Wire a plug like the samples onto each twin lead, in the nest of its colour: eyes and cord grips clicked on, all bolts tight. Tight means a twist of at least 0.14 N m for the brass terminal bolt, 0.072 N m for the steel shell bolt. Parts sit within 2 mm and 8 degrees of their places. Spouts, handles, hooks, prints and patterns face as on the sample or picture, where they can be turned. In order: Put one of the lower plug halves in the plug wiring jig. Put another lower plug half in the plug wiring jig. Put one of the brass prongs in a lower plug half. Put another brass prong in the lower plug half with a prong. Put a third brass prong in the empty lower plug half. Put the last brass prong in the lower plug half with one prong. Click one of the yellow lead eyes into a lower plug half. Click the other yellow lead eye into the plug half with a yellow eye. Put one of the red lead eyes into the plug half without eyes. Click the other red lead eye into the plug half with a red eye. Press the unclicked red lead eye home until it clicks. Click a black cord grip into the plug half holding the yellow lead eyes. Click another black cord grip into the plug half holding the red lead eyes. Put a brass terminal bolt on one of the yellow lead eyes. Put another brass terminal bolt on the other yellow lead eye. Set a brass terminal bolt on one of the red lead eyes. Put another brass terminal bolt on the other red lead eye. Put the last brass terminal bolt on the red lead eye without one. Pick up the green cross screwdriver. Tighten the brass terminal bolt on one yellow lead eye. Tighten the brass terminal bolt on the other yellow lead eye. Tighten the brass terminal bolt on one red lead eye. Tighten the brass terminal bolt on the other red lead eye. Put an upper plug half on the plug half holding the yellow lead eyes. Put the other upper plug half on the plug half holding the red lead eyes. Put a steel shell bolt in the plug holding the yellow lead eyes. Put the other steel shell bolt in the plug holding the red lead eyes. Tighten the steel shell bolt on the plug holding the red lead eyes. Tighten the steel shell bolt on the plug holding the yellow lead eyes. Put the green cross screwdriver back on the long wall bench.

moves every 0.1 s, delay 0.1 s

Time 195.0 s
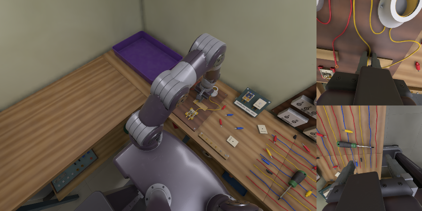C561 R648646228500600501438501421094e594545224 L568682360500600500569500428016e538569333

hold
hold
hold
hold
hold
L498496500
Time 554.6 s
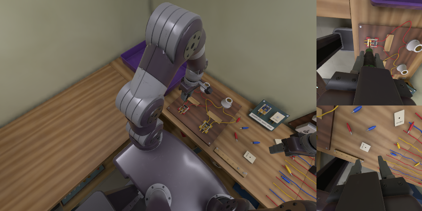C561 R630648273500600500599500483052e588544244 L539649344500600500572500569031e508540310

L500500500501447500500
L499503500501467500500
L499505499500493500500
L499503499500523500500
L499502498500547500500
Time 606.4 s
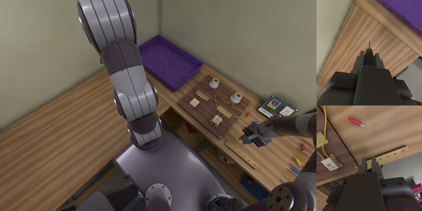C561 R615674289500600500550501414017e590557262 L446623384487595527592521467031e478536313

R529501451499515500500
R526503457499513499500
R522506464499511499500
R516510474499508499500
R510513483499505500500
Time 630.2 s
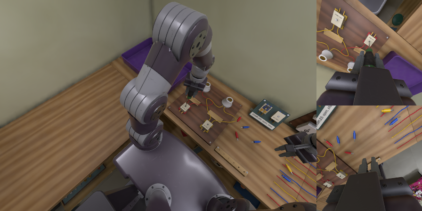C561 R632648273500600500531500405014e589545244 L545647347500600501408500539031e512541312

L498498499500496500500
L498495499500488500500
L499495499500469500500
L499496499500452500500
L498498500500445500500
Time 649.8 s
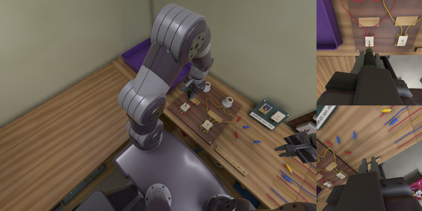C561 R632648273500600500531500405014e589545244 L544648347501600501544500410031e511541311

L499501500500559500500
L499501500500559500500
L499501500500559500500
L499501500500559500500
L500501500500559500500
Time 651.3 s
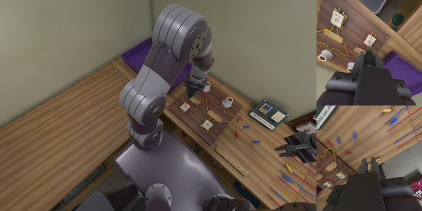C561 R632648273500600500531500405014e589545244 L545648347500600501407500538031e512541312

L498494500500471500500
L498497499500452500500
L498499499500444500500
L498499499500443500500
L499499499500443500500
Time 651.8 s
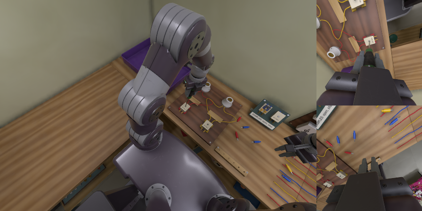C561 R632648273500600500531500405014e589545243 L544646347500600501407500464031e511541311

L499499499500443500500
L499499498500443500500
L499499498500443500500
L499499498500443500500
L499499498500443500500
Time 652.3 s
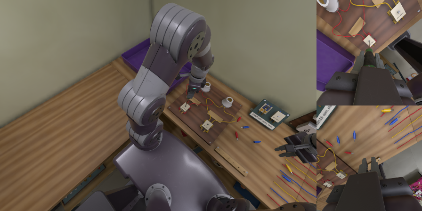C561 R632648273500600500531500405014e589545243 L544646347500600501489501401031e511541311

L500499499500443500500
L500499499500442500500
L500499499500442500500
L500499498500443500500
L500499499501443500500
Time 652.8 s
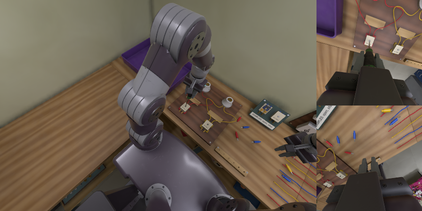C561 R632648273500600500531500405014e589545243 L544646346500600500584500445031e511541311

L500499499501443500500
L501499499500443499500
L501499500500443499500
L500500500500443500500
L500500500500442500500
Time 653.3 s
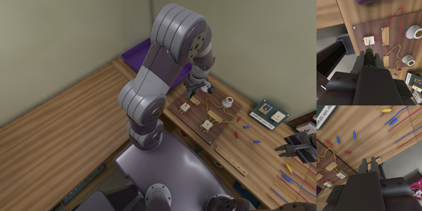C561 R632648273500600500531500405014e589545243 L545646346500600500587500549031e511541311

L500499500501443500500
L499499501501447500500
L499502500500467500500
L499505499500492500500
L499504499500523500500
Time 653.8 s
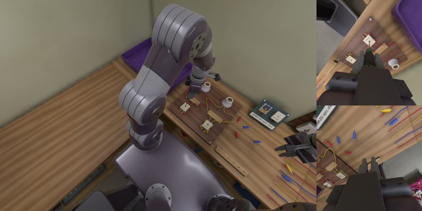C561 R632648273500600500531500405014e589545244 L545647347500600500522500598031e511541311

L499502498500547500500
L499501498500557500500
L498501499500559500500
L498501499499559500500
L498501499499559500500
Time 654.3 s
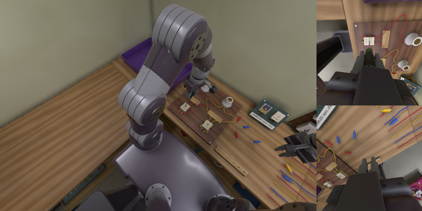C561 R632648273500600500531500405014e589545244 L545648347500600501591499542031e512541311

L498501499500559500500
L498501499500559500500
L498501499500559500500
L498501500500559500500
L498501500500559500500
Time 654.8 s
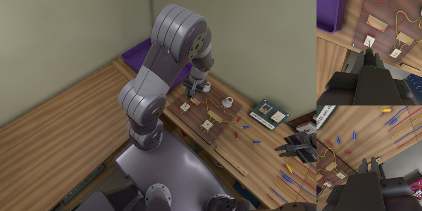C561 R632648273500600500531500405014e589545244 L544648346500600501578500438031e511541311

L498501500500559500500
L499501500500560500500
L499501500500560500500
L499501500500559500500
L499501500500559500500
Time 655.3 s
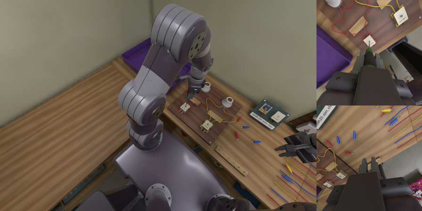C561 R632648273500600500531500405014e589545244 L544648347501600501478501402031e511541311

L500501500500559500500
L500501500500559500500
L500501500500559500500
L500501500500559500500
L500501499500559500500
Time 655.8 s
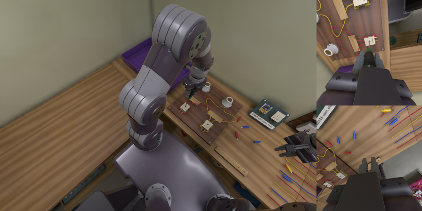C561 R632648273500600500531500405014e589545244 L545648348500600501403500476031e511541312

L500501499500556500500
L499501499500534500500
L499501499500512500500
hold
hold
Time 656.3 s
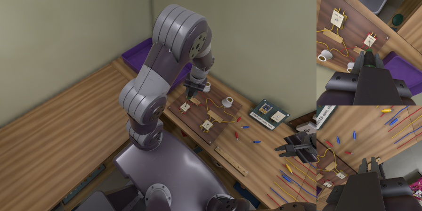C561 R632648273500600500531500405014e589545244 L545648347500600501408500538031e512541312

L498498499500496500500
L498495499500489500500
L498494500500471500500
L498497499500452500500
L499499499500444500500
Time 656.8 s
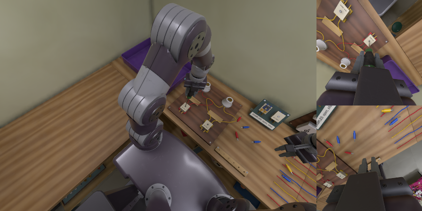C561 R632648273500600500531500405014e589545243 L544646347500600501400500506031e511541311

L499499499500443500500
L498499499500444500500
L498499499500443500500
L499499498500443500500
L499499498500443500500
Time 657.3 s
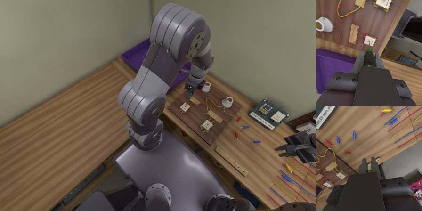C561 R632648273500600500531500405014e589545243 L544646347500600500448500415031e511541311

L499499498500442500500
L499499498500443500500
L500499499500443500500
L500499499500443500500
L500499498500443500500
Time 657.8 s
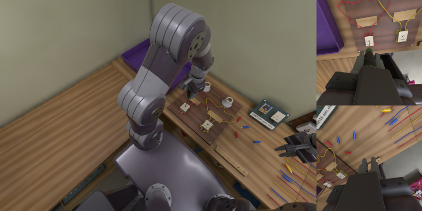C561 R632648273500600500531500405014e589545243 L544646347500600500552500415031e510541311

L500499498500443500500
L501499499500442500500
L501499500500442500500
L500499500500443500500
L500499500501443500500
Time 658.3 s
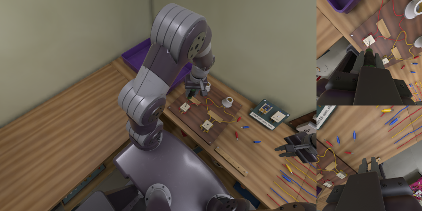C561 R632648273500600500531500405014e589545243 L545646346500600500600500508031e511541311

L500499500501443500500
L500500500500442500500
L500500500500442500500
L500500500501447500500
L499502500501467500500
